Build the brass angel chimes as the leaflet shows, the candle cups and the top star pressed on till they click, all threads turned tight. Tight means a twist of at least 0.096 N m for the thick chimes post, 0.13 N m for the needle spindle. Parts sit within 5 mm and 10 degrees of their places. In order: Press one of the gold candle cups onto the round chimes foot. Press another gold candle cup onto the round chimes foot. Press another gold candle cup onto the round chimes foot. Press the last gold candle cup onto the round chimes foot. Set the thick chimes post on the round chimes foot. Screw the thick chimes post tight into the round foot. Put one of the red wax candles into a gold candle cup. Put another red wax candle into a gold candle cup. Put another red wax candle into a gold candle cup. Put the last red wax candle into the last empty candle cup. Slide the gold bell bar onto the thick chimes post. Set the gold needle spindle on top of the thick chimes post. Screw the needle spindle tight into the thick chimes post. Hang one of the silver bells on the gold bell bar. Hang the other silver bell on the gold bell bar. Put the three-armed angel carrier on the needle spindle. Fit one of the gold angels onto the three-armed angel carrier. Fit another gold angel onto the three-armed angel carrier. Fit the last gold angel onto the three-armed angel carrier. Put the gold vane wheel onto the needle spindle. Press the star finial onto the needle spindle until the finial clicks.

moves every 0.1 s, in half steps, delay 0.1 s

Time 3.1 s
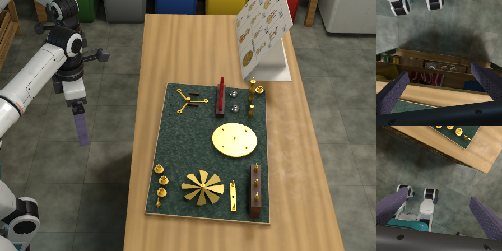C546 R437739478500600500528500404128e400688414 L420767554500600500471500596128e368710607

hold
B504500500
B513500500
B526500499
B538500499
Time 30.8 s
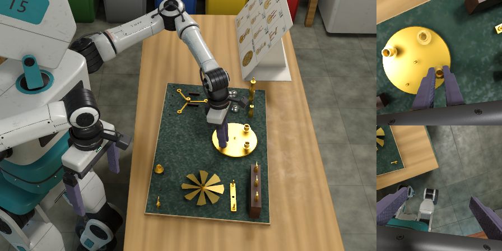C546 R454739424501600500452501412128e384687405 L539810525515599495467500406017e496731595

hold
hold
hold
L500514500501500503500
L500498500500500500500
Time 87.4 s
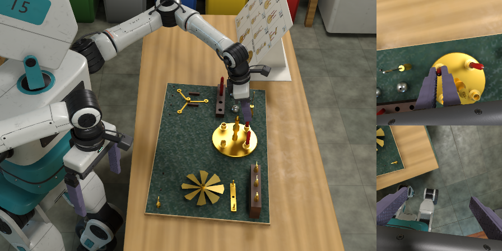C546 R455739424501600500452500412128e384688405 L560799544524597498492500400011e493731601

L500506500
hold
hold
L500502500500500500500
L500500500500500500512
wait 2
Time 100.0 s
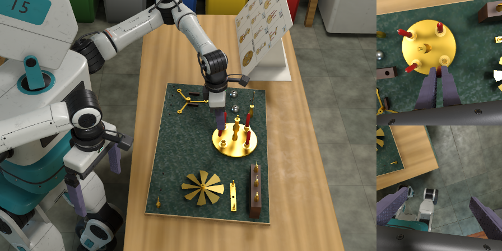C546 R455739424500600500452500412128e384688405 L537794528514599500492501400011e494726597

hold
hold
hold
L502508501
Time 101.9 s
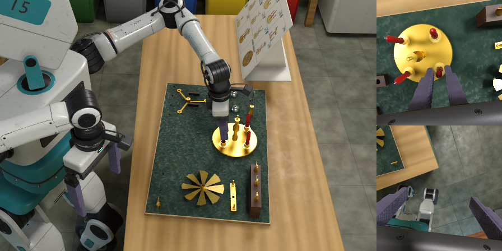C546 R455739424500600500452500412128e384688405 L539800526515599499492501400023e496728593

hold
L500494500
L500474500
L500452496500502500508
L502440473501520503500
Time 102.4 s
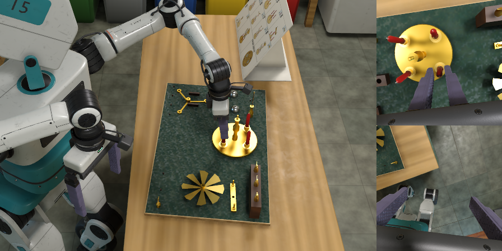C546 R455739424500600500452500412128e384688405 L539798526515599499492501400023e496727594

L505440446503540503500
L508462417503564503500e519474432
L510490395502582505500
L513514387500588504500
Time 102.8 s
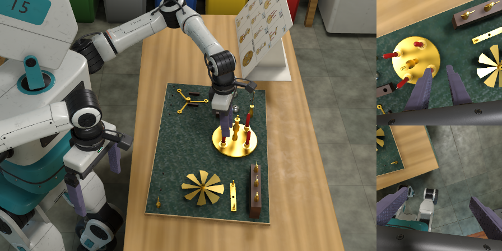C546 R455739424500600500452500412128e384688405 L540786515513599497464502407031e498722584

L513528387499588502500
L510540393497584501500
L508552398496580500500
L510558405494574498500
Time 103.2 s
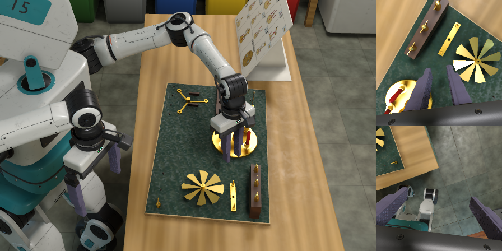C546 R455739424501600500452500412128e384688405 L542791491505600492415500448031e504726563

L510558412493568497500
L508548433494554498500
L507534453495538496500
L505518476497520497500
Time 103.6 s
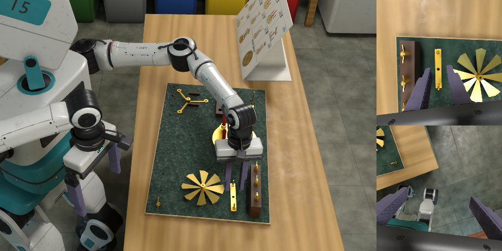C546 R455739424501600500452500412128e384688405 L543803472500599487400499495031e505735546

hold
hold
hold
hold
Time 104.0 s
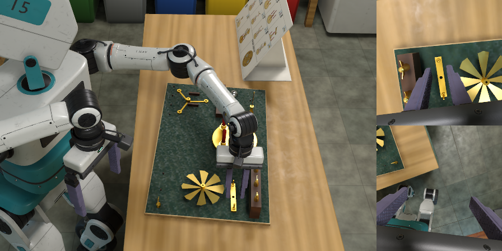C546 R455739424501600500452500412128e384688405 L544805469499599485400500504031e504737543

L500526500
L500550500
L500556500
L500544500
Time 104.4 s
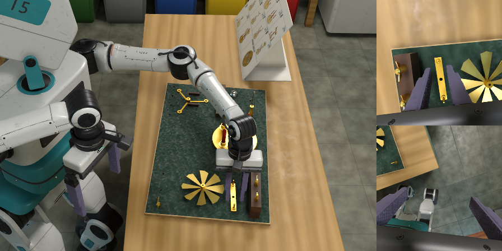C546 R455739424501600500452500412128e384688405 L544811469500599485400500504031e505739543

L500524500
hold
hold
L500500500500500500469
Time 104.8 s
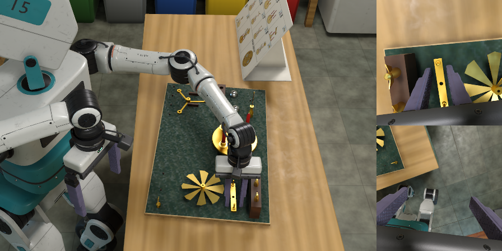C546 R455739424501600500452500412128e384688405 L544817469500599485400500504031e505742543

hold
hold
hold
hold
hold
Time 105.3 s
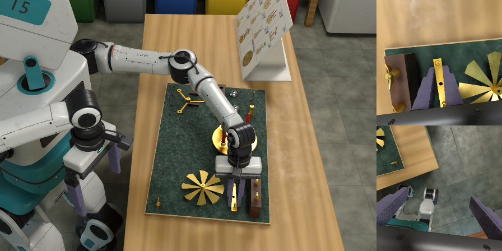C546 R455739424500600500452500412128e384688405 L544817469500599485400500504015e505742543

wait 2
L499472502500498500500
L502442507500494500500
L506416530502480501500e498450529
L508408559504460501500e499440549
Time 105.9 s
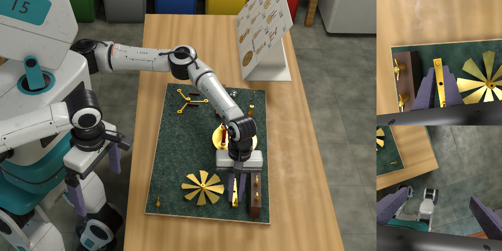C546 R455739424500600500452500412128e384688405 L544809471500599485400500500015e505739544

L514414587504444501500
L517428603503432503500
L519438610503426503500
L519446614504422501500
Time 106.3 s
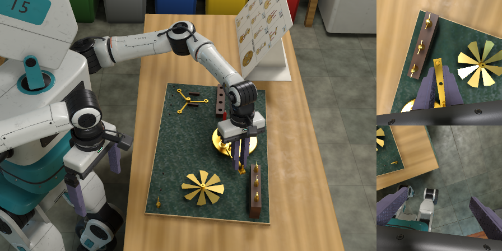C546 R455739424500600500452500412128e384688405 L548791490505599489410500456015e504728559

L520458618504418500500
L520472623503416499500
L520484623501416498500e475488578
L518492618499420497500
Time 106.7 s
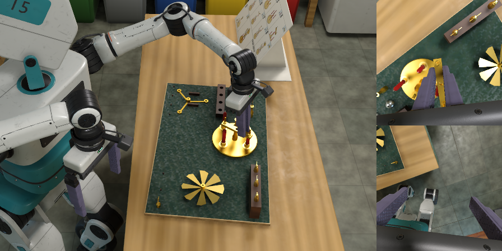C546 R455739424500600500452501412128e384688405 L552783516511599495452501412015e501723577

L514496593500436496500
L510498566499454497500
L507498533501476498500
L503500510
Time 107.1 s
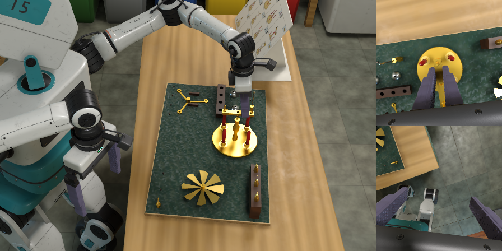C546 R455739424500600500452500412128e384688405 L555782534515599499493500400015e496723590

hold
hold
L500510500
L498520499
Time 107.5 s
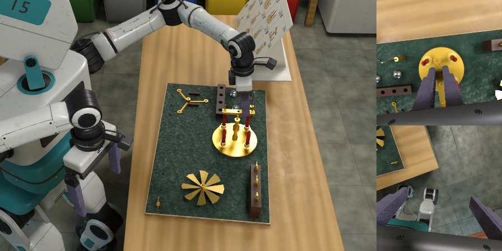C546 R455739424500600500452500412128e384688405 L556782534515599500494501400015e496723591

L500522500
L500520500
L500522500499500502500
L500524500
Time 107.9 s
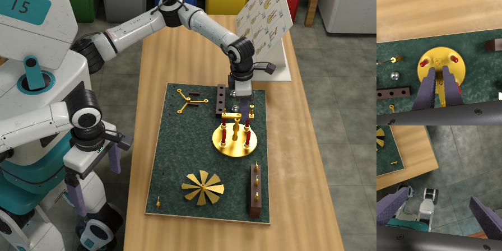C546 R455739424501600500452500412128e384688405 L556787534515599500494501400015e496725591

L500516500
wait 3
L501500498500500500512
hold
hold
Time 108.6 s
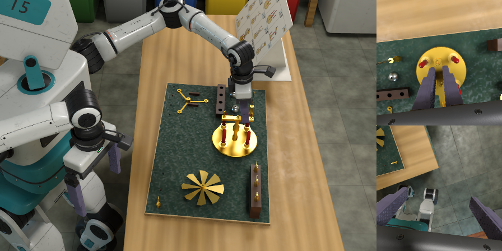C546 R455739424500600500452500412128e384688405 L556790534514599500494500400015e497726591

hold
hold
hold
L500494500
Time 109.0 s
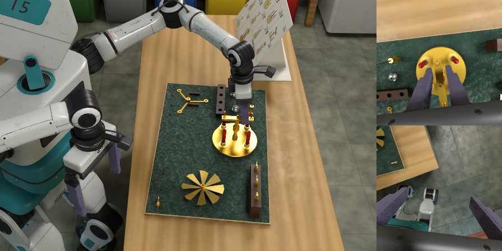C546 R455739424500600500452500412128e384688405 L556790534514599499494500400027e497726591

L500470504
L504446512499496502507
L516450549499490508500
L529474588500482513500
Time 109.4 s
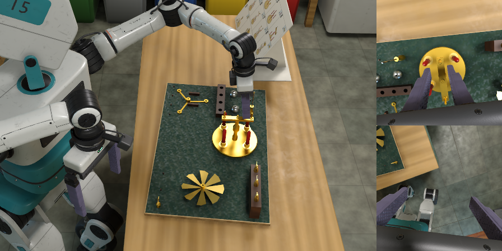C546 R455739424501600500452500412128e384688405 L556782536513599499496500400034e496724591

L537502612499476515500e496506511
L537520612499476515500e500510504
L530520590500482511500
L520516565502488507500
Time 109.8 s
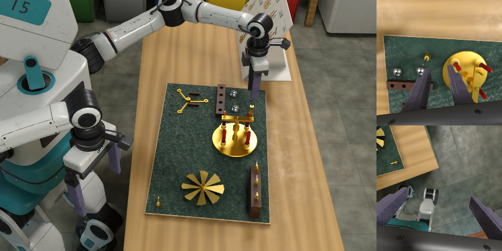C546 R455739424501600500452500412128e384688405 L564783559502600499512499401034e496725593

L511510534503494503500
L503504510502498501500
L500500500
hold
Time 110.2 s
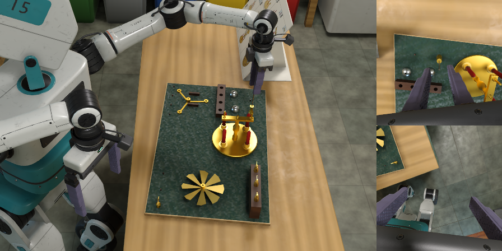C546 R455739424501600500452500412128e384688405 L566785566500600500516500401034e497727592

L500504500
L503530499
L503558499
L502578501
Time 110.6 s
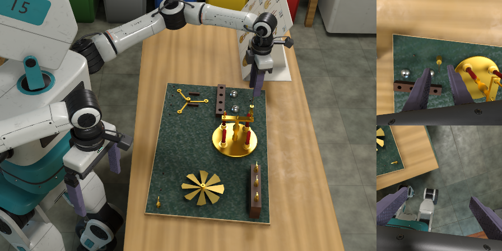C546 R455739424501600500452500412128e384688405 L566787565500600500516500401034e497728592

L500588500
L500590500
L500586500
L500568500
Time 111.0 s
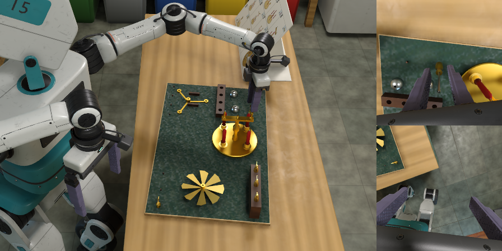C546 R455739424501600500452500412128e384688405 L567808566500600501516501401034e498735594

L500548500
L501524498
hold
hold
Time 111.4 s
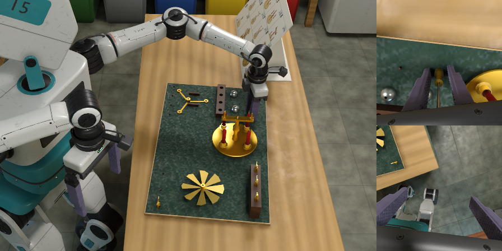C546 R455739424501600500452500412128e384688405 L567817565500600500516500401034e498739594

L500498500500498500466
hold
L500500500500500500500
hold
L500500500
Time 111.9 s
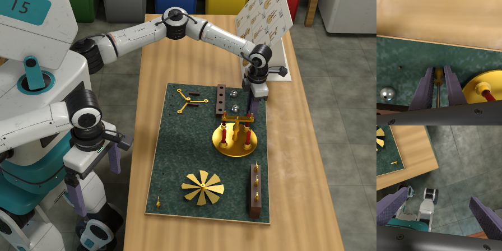C546 R455739424501600500452500412128e384688405 L566817565500600501517501401017e498739594

hold
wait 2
L500472500
L499440497500496500500e496472500
L492408486500480500500e494458498
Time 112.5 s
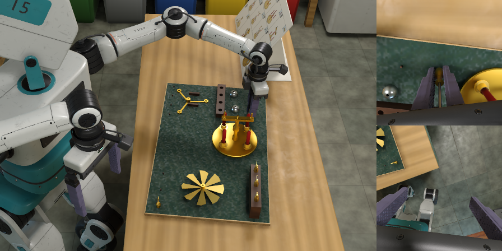C546 R455739424500600500452500412128e384688405 L567813565500600500517500401017e498738594

L486390474500460500500
L479396460500438500500
L472412449501422503500
L468434443501414503500
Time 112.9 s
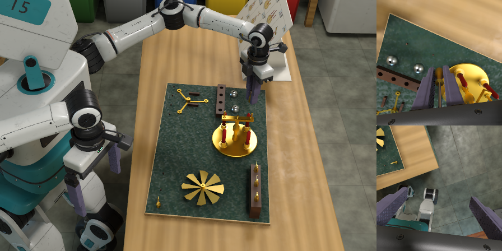C546 R455739424500600500452500412128e384688405 L564793560501600500544500410017e496729594

L469452441500410500500
L468470443500410500500
L468484443499410502500e497476486
L470496444497412501500
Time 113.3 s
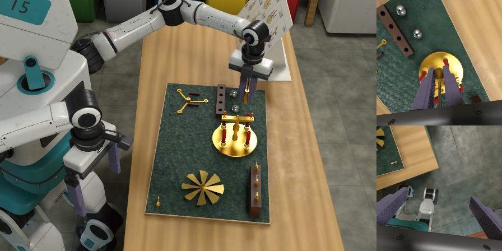C546 R455739424500600500452500412128e384688405 L556782546500600501593500464017e496724591

L471504446500416500500
L478506457500432500500
L483504470499452502500
L491502484497474501500
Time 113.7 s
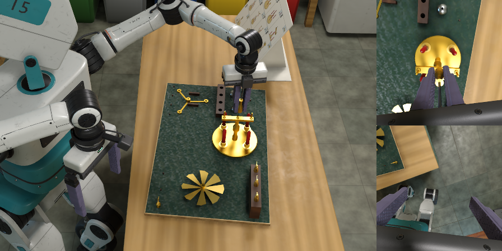C546 R455739424500600500452500412128e384688405 L550782536500600500598500519017e496720588

hold
hold
hold
L502510501
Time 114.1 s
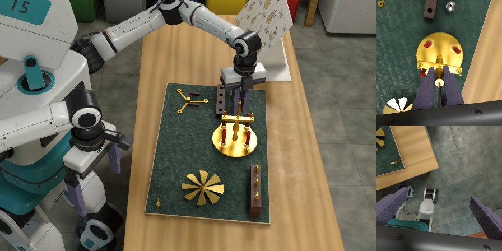C546 R455739424500600500452500412128e384688405 L549782535500600499597501526017e496720588

L504522501
L503526503
L501522503
L502514501
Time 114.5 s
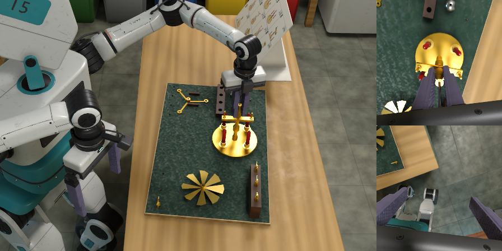C546 R455739424501600500452500412128e384688405 L550786535499600499597501525017e497721588

L503506499
hold
hold
hold
L504504500500546500500
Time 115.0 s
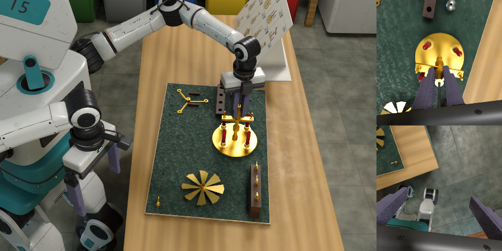C546 R455739424501600500452500412128e384688405 L549787535499600500597501525017e497722588

L504504500500594500500
L503504499501612498500
L503504499501614498500e502504501
L503504499500616500500
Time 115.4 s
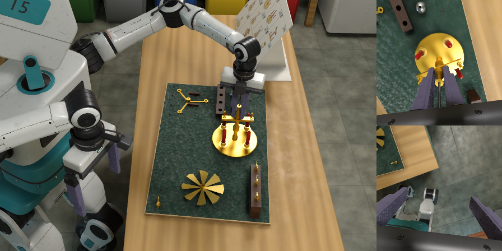C546 R455739424501600500452500412128e384688405 L550787535500600500592500462017e497724588

L502504501500616500500
L502504501500614500500
L502504501500614500500
L502504501500614500500e499504502
